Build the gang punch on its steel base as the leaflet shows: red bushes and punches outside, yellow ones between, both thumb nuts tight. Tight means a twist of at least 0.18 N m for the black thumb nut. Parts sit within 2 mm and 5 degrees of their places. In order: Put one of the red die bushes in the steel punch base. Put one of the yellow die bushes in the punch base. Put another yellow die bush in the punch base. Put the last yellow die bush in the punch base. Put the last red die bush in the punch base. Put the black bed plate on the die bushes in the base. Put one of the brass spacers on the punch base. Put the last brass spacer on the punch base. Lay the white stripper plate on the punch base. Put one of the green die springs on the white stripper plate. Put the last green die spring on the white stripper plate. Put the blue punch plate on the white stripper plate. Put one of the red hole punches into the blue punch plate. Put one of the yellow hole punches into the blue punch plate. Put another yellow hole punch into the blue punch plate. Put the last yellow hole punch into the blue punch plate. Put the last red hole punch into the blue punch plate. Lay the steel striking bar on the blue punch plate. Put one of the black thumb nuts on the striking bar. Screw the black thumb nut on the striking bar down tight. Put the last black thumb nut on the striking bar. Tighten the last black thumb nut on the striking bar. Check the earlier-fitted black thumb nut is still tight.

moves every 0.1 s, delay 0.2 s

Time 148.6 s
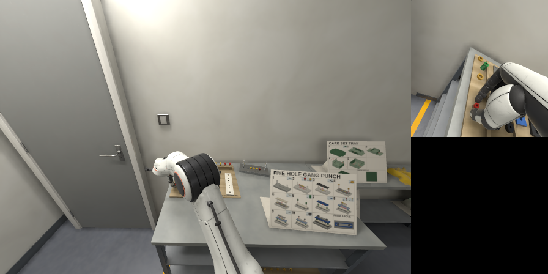C528 R448680426500600500527500596004t522548677i523585678m508562605r486557594l470555585e495563319

Rt500503498i500496498m501500499r500500499l500501499
Rt501507497i501494497m500500496r500500496l501501496
Rm500499495
Rt501508498i501494498m500500495r500500496l501501496
Rm500500495r500500496l501501496
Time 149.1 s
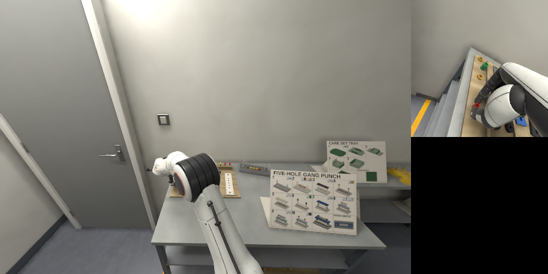C528 R448680426500600500527500596000t521551676i523582678m509562604r486557592l470556583e495563319

Rt500507499m500500496r500500496
Rm500500496r500501496l500501497
R501498500m500500496r500501496l500501497
R501495500
R501492499m500501497r499501498l500501498
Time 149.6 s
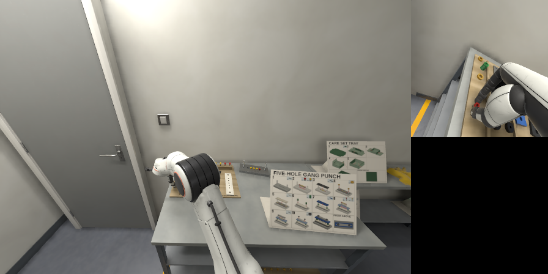C528 R448680426500600500527500596000t521551677i523582678m509562596r486557586l470557577e495563319

R501485499
R501478499m500501498r499502498
R501464500
R504454500
R515456504
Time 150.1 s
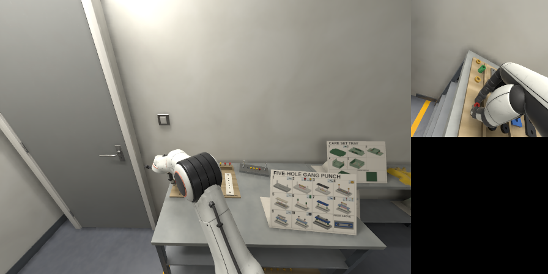C528 R448674426500600501527499596000t521552677i523582678m509563592r486559582l469559574e496561317

R529467508
R541480512
R548489514500499500500
R551495515
R552496514
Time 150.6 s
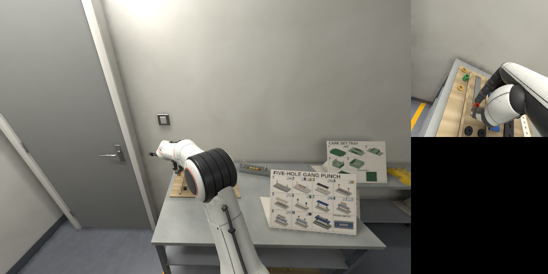C527 R459655429500600501527499596000t521552677i523582678m509564592r485560581l469559574e504554312

R552496514
R551497514
R551498515
R551498515501500499500
R551498515
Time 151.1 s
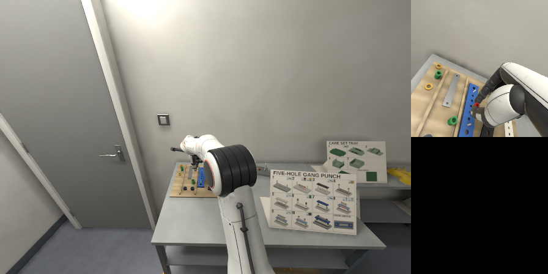C528 R487654438500600500526500596000t521552677i523582678m509564592r485560581l469559574e514551313

R551499514501500500500
R552499515
R550499514501500500500
R550498514
R550499514501500499500
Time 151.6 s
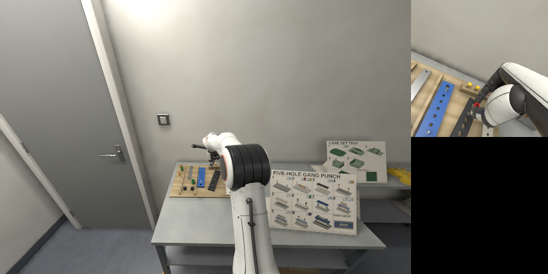C528 R515654446500600501526499597000t521552677i523582678m509564592r485560581l469559574e523552316

R551500515
R551500515501500500500
R551500514
R550500514502500500500
R550500514502499499500
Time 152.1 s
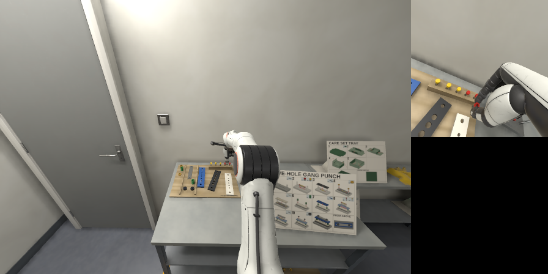C528 R544654455500600501525499597000t521552677i523582678m509564592r485560581l469559574e533557323

R551501514
R551502515
R550505515
R544513512
R536523510
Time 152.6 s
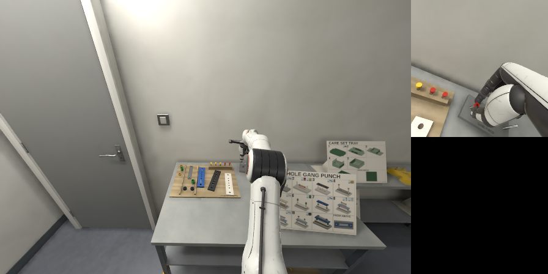C528 R572655463500600502524499597000t521552677i523582678m509564592r485560581l469559574e544566331

R519534506
R506539501
R499533499
R497521499
R497510499
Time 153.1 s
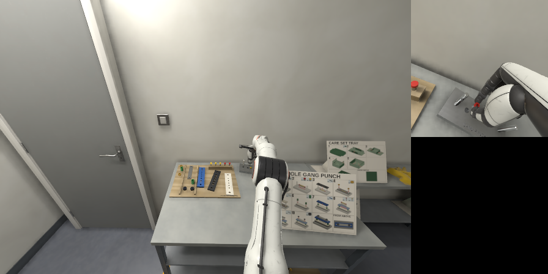C528 R587670468500600501524499597000t521552677i523582678m509564592r485560581l469559574e552579339

hold
hold
hold
hold
hold
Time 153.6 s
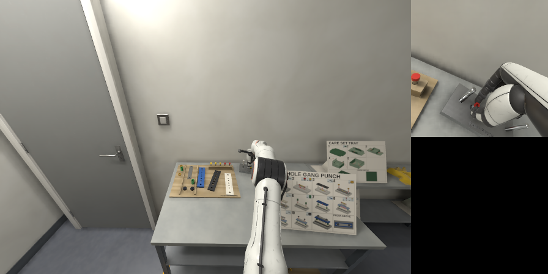C528 R587676468500600502524498597000t521552677i523582678m509564592r485560581l469559574e552580340

R499499498
R498499498t499507498i501494499
hold
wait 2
R499499499
R499500499
